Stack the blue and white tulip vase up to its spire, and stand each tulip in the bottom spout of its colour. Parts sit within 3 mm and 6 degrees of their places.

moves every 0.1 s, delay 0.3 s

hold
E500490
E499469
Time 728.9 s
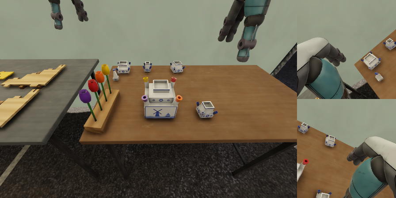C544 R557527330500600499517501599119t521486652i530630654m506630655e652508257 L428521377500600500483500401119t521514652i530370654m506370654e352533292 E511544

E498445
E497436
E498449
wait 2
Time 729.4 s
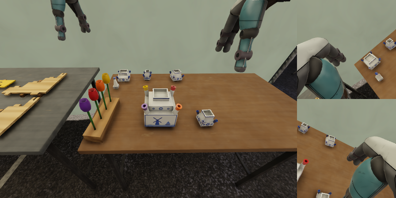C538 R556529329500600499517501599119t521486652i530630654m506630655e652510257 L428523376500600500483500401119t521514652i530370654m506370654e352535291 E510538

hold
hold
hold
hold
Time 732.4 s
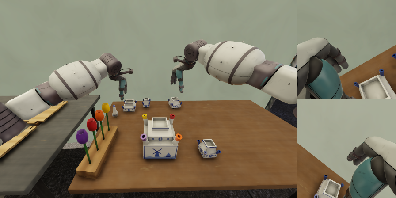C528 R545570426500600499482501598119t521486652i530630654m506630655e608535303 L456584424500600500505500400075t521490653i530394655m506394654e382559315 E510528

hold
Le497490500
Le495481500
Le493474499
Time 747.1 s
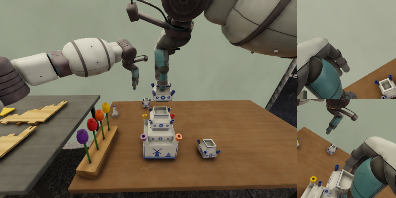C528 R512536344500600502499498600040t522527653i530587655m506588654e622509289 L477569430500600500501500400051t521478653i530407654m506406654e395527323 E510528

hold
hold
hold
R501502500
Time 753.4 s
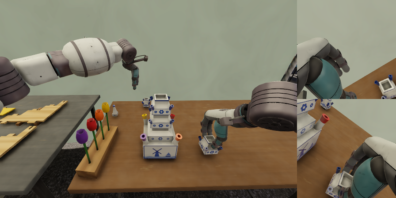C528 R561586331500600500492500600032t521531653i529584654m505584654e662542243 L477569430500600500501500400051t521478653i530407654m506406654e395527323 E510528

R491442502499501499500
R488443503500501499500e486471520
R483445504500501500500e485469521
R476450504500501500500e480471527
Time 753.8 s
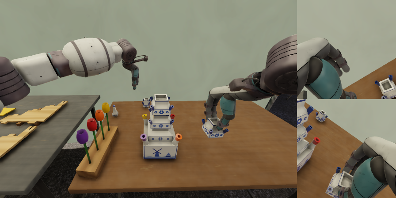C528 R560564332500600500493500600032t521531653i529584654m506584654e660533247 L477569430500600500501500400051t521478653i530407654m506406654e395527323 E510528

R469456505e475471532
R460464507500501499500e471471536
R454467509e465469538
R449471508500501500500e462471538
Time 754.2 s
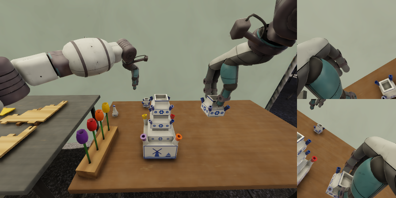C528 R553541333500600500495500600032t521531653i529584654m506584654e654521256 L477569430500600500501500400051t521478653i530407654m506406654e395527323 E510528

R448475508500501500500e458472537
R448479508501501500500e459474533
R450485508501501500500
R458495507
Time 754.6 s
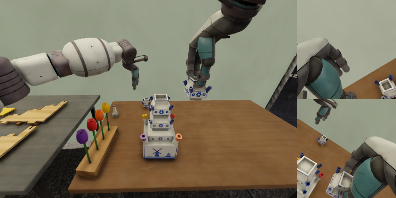C528 R535527336501600500496500600032t521531653i529584654m506584654e640508271 L477570430500600500501500400051t521478653i530407654m506406654e395527323 E510528

R469505505
R484514503
R495516501
R500510500
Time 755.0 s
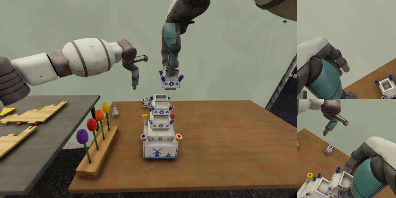C528 R517521339501600500497500600032t521531653i529584654m506584654e623500284 L477569430500600500501500400051t521478653i530407654m506406654e395527323 E510528

hold
hold
hold
R500503500499501500500
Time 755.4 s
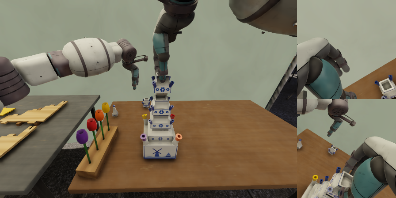C528 R511526340501600501497499600032t521531653i529584654m506584654e620502287 L477569430500600500501500400051t521478653i530407654m506406654e395527323 E510528

R501506499e501499499
R501509499
R500509500t503523494i500484496
R500510500t502521495i500486497m500493498
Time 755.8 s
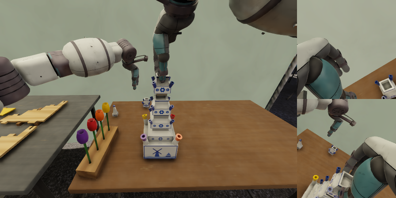C528 R511527340501600500498500600032t521531653i529584654m506584654e620502287 L477569430500600500501500400051t521478653i530407654m506406654e395527323 E510528

R500509500t502515497i500490498m500495499
R500507500t500505499i500496499m500498499
R500505500t499500500i500500499m500500499
Rt500500499i500501500m500501500
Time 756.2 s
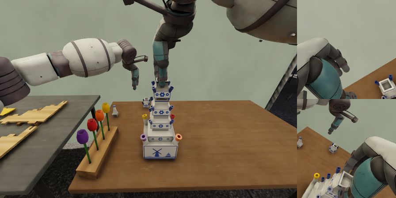C528 R511530340501600500498500600032t521531653i530584654m506584654e621504287 L477570430500600500501500400051t521478653i530407654m506406654e395527323 E510528

Rt500501500
Rt500501500
Rm500499500
Rt500499500i499501500m500501500 L501500500t500501500
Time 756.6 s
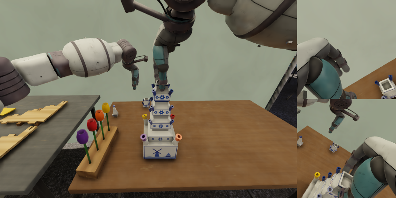C528 R511533340501600500498500600036t521529653i530585655m506586654e621505287 L477570430500600500501500400051t521478653i530407654m506406654e395527323 E510528

R500500500t501495500i499506500m500506500 L509500498
R500498500t501491500i500511500m500511500 L519502496
R500491500t501491500 L530508493500502500500e514499506
R502483501t500495500m500505500 L535515492500505500500
R507477501i500501500 L535524493500506500500
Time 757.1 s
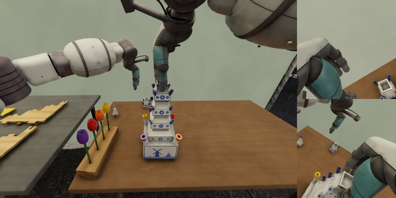C528 R511533340501600500498500600039t521528653i529587655m506587654e622505287 L478570430500600500501500400051t521478653i530407654m506406654e396527323 E510528

R514475502e506490490 L530530495500506500500
R528481504e516496484 L520530498500505500500
R541488507t500503500i500498500m500498500e526503478 L510522500500503500500
R550496507m500499500 L504512500
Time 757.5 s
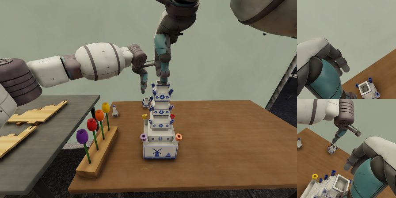C528 R513526340501600500498500600056t521520653i530596655m506596655e621502287 L493577427500600500494500400052t521478653i530407654m506406654e402529326 E510528

R554501507500501500500t500508499i500495499m500498499
R555503508t499500500i500499500m500499500
R555504508t500504500i500496500m500498500e531517471
R554505508500500500500t500498500i500501500e529516470
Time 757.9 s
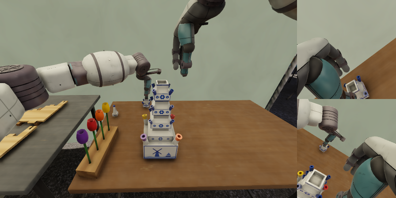C528 R529521343501600500498500600052t522522653i529594655m506595654e631503278 L497585427500600500491500400052t521478653i530407654m506406654e405533327 E510528

R555504508t500499500m500499500e527516470
R555504508e525517471
R554504508e522515472
R550505507e518513475
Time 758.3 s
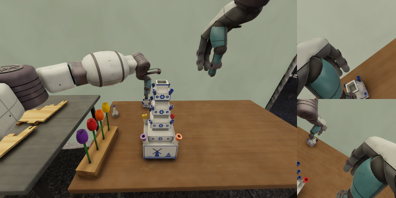C528 R549523346500600500499500600047t521525653i529591655m506593654e644510267 L497584427500600500491500400052t521478653i530407654m506406654e405533327 E510528

R543505506e515511478
R533504505
R522503503
R510502502
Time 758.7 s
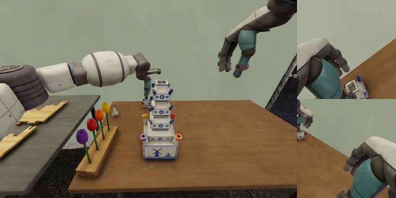C528 R573525350500600500499500600049t521523653i529593654m506593654e653517256 L497584427500600500491500400052t521478653i530407654m506406654e404533327 E510528

R503500501
hold
hold
L500506499
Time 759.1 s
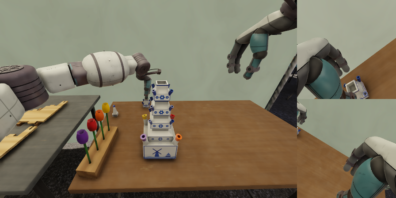C528 R581526351500600500498500600049t521523653i529593654m506593654e656520251 L497585427500600500491500400052t521478653i530407654m506406654e405533327 E510528

L499512499500499500500t500498500i500501500m500501500
L499517500t500494500i500504500m500505500
L499516500t500491500i500508500m500508500
L500514500t500489500i500510500m500510500
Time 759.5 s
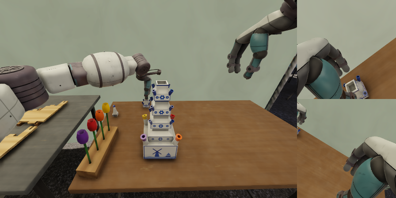C528 R581526351500600500499500600049t521523653i529593654m506593654e656520251 L497585427500600500491500400052t521478653i530407654m506406654e405534328 E510528

L500511500t500489500i500511500m500511500e498502499
L500506500t500498499i500501500m500501500
L500502500t501490498i500505499m500503499
Lt502481495i500510497m500504498
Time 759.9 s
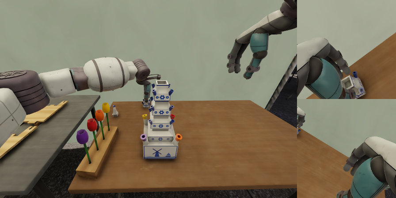C528 R581526351500600500499500600049t521523653i529593654m506593654e656520251 L497592427500600500492500400033t522468653i530415654m506415654e404537327 E510528

Lt502476493i500515496m500508498
Lt502479493m500508497
Lt502478493i500516495m501509497
L500499500
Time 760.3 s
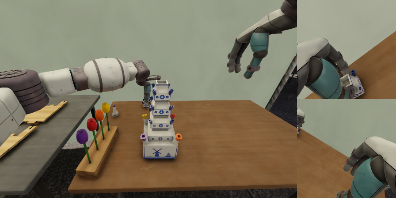C528 R581526351500600500499500600049t521523653i529593654m506593654e656520251 L496593427500600500492500400025t522463653i530418654m506418654e404536327 E510528

L500491500
L500481500
L500467499
L500457497e500480498
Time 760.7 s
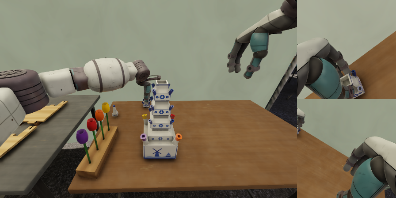C528 R581526351500600500499500600049t521523653i529593654m506593654e656520251 L496593426500600500492500400024t522463653i530419654m506418654e404536327 E510528

L501448494500499500500e500475497
L502445490e501473497
L503446485e500473496
L503448481500499500500e498474494
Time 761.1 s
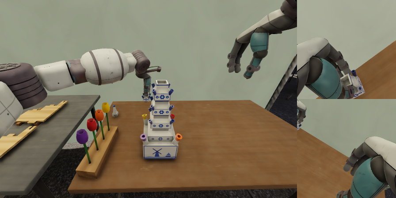C528 R581526351500600500499500600049t521523653i529593654m506593654e656520251 L496579426500600500492500400024t522463653i531419654m506418654e404532327 E510528

L503450475e497474494
L504453470500498500500
L506456466
L507460462499499501500
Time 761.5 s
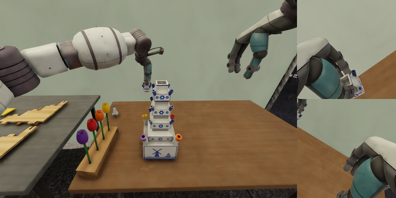C528 R581526351500600500499500600049t521523653i529593654m506593654e656520251 L498557419500600501493501400024t522463653i531419654m506418654e403521325 E510528

L507463458499499501500e496478492
L507465457e496477491
L508466455499499500500e496479491
L508468454499498500500e499479492
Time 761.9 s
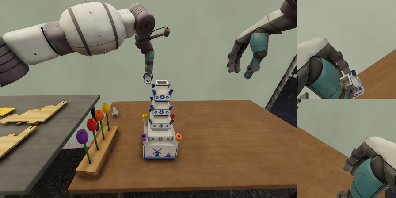C528 R581526351500600500499500600049t521523653i529593654m506593654e656520251 L500540405500600501495501400024t522463653i531419654m506418654e401512322 E510528

L509469454e500479492
L509471453500499501500e501479492
L509472452499499501500e502480492
L509472451e503480492
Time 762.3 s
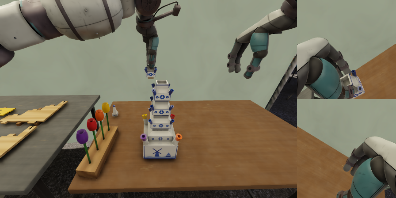C528 R581526351500600500499500600049t521523653i529593654m506593654e656520251 L504526386500600501497501400024t522463653i531419654m506418654e399504318 E510528

L509475451499499501500e504480492
L509477450e504480492
L509480450499499500500e506480492
L509485452499499500500
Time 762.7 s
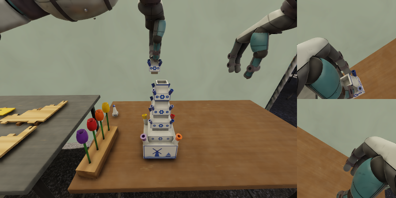C528 R581526351500600500499500600049t521523653i529593654m506593654e656520251 L507516369500600501498501400024t522463653i531419654m506418654e399495315 E510528

L507494460499499500500
L506503470
L503512484
L502515494
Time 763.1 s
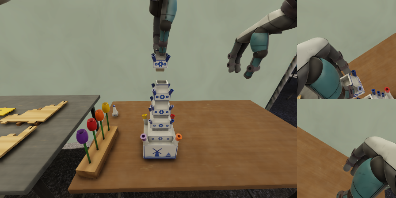C528 R581526351500600500499500600049t521523653i529593654m506593654e656520251 L511507346499600502500502400024t522463653i531419654m506418654e401487312 E510528

L500510499
L500504500
hold
hold
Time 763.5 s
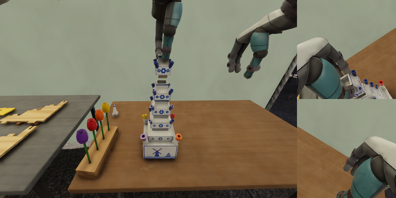C528 R581526351500600500499500600049t521523653i529593654m506593654e656520251 L512511340499600501500501400024t522463653i531419654m506418654e402487312 E510528

L501502499501499501500
L501504498
L501507498501499500500e500498499
L500509499
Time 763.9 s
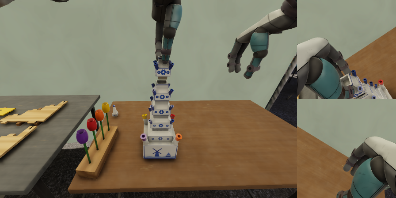C528 R581526351500600500499500600049t521523653i529593654m506593654e656520251 L512512340499600501500501400024t522463653i531419654m506418654e401488312 E510528

L500509500
L500509501t503480494i499513497m500508498
L500507501t502486496i499510497m500506498
L500505500t502490498i499508499m499505499
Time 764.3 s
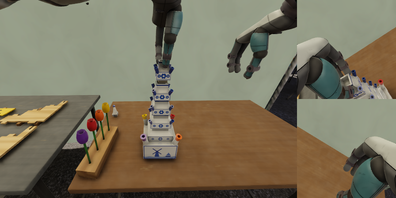C528 R581526351500600500499500600049t521523653i529593654m506593654e656520251 L512515340499600502502502400024t522463653i531419654m506418654e401488312 E510528

Lt501493498i499506499m500503499
L500501500t501495499i500504499
L500501500t500496499i500503499m500502499
Lt500497500i500502500m500501500
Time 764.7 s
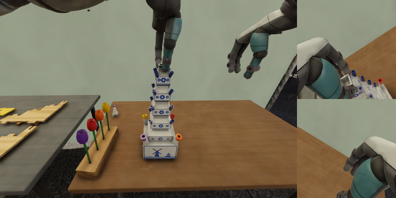C528 R581526351500600500499500600049t521523653i529593654m506593654e656520251 L512518340499600502502502400025t523464653i530418654m506418654e401489313 E510528

Lt500498500i500501500
L500500500t500499500i500501500
L500498500t500500499i500500499m500500499
L500492500m500499500
L500484500t500501500i500499500
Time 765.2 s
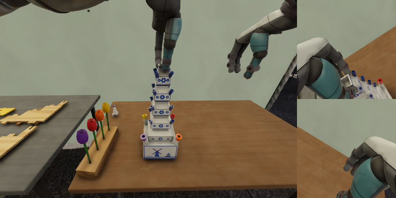C528 R581526351500600500499500600049t521523653i529593654m506593654e656520251 L512518340499600502502502400027t522465653i530418655m506418654e401489313 E510528

L496481503i500498500m500498500
L490484507t500503500i500496500m500497500
L479495515t500507500i500493500m500493500e482505494
L470506523t500510500i500491500m500491500e473512493
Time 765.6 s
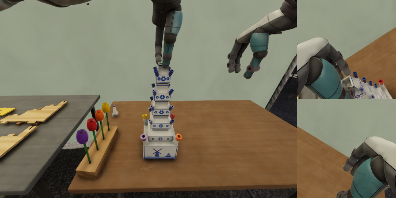C528 R581526351500600500499500600049t521523653i529593654m506593654e656520251 L512515340499600502502502400029t522466653i530417654m506417654e402488312 E510528

L463518528t499510500i500491500m500491500e467520493
L461525530m500494500e466526494
L461529530500501500500e465529493
L462530530e467529492
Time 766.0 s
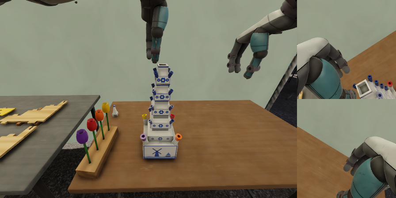C528 R581526351500600500499500600049t521523653i529593654m506593654e656520251 L503513347499600502502502400045t522474653i530409654m506409654e395490310 E510528

L463531530e469529491
L465531530500500500500e472526490
L466532531e475524490
L467532532500501500500e477523490
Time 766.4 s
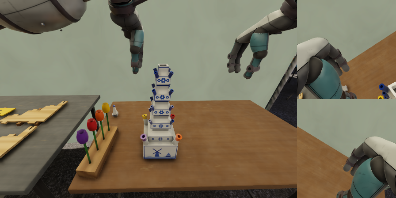C528 R581526351500600500499500600049t521523653i529593654m506593654e656520251 L487525359499600502501502400054t521479653i530405654m506405654e381501307 E510528

L467533532
L468534532500500499500
L469534533500500499500
L470535533
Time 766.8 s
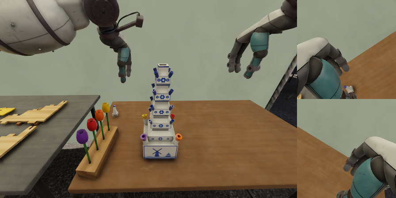C528 R581526351500600500499500600049t521523653i529593654m506593654e656520251 L473538372499600501500501400054t521479653i530404654m506405654e371511303 E510528

L471537532e488518493
L474540530500500500500e491516495
L477543527e491517495
L480545524500501500500e493518496
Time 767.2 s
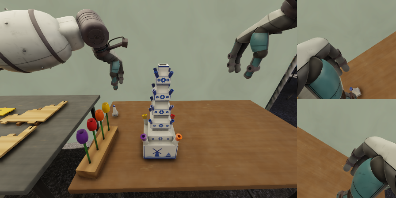C528 R581526351500600500499500600049t521523653i529593654m506593654e656520251 L462550383500600500499500400054t521479653i530404654m506405654e364521300 E510528

L484546517
L490542512
L495534506
L498523502
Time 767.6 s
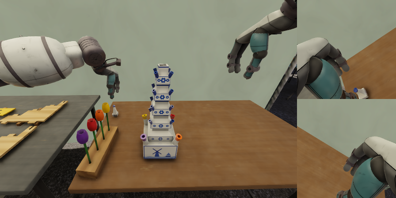C528 R581526351500600500499500600049t521523653i529593654m506593654e656520251 L452568395499600499499499400054t521479653i530404654m506405654e361528298 E510528

L500511500
hold
hold
hold
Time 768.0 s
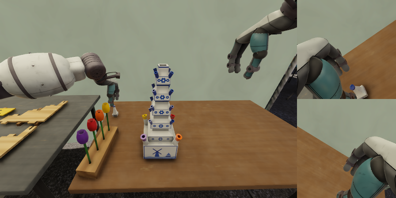C528 R581526351500600500499500600049t521523653i529593654m506593654e656520251 L448582398499600500498499400054t521479653i530404654m506405654e360535298 E510528

L500509499500500499500
L500518499e499504499
L499529499e497508498
L500533499t500498500i500501500m500502500e497510498
L500534499t500494500i500505500m500505500e498512499
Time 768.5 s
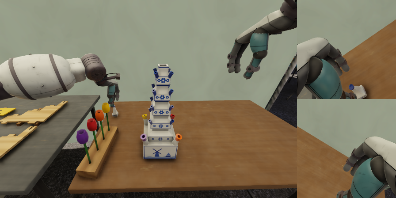C528 R581526351500600500499500600049t521523653i529593654m506593654e656520251 L449584398500600500499500400054t521479653i530404654m506405654e359535298 E510528

L500527500t500491500i500508500m500508500e500508500
L500523499t500489500i500510500m500510500e500507500
L500516500t500490500i500511500m500511500
L500509500t500498500i500504500m500501500
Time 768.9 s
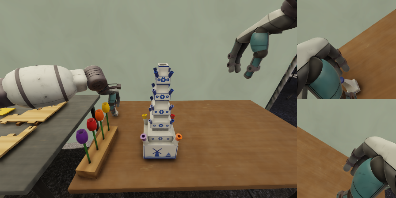C528 R581525351500600500499500600049t521523653i529593654m506593654e656520251 L449596398500600500498500400051t521477653i530406654m506407654e359539297 E510528

Lt500496499i500503499m500502499
Lt501487496i500507498m500504498
Lt502477493i500514496m500509497
Lt502478494i500515497m500508498
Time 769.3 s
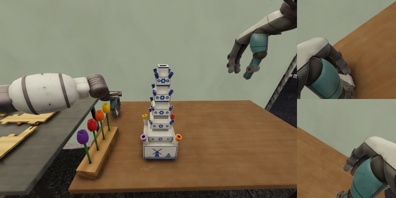C528 R581526351500600500499500600049t521523653i529593654m506593654e656520251 L449603398500600500499500400029t522467653i530417654m506417655e359542298 E510528

Li500514496m500508498
L500498500t502479494i499514496
L501491500
L501481500500501500500
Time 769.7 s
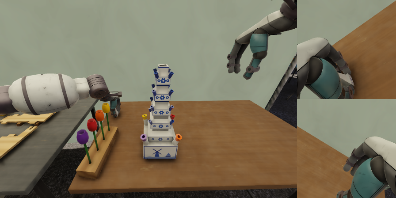C528 R581526351500600500499500600049t521523653i529593654m506593654e656520251 L449604398500600500499500400025t522463652i530419654m506418654e359542298 E510528

L502467500500503500500
L503455500500506499500e499484498
L504447498500511499500e497482496
L505444497500516500500e498481496
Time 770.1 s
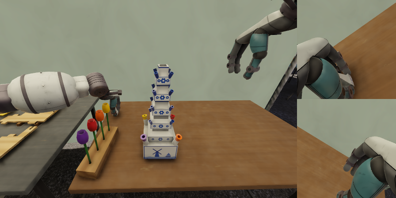C528 R581526351500600500499500600049t521523653i529593654m506593654e656520251 L449600398500600500498500400024t522463652i529419654m505419654e359541297 E510528

L506445496499519500500e499484498
Re500499499 L508443496499519499500e503484499
L509447493499519499500e503488502
L512443492500520499500e506483503
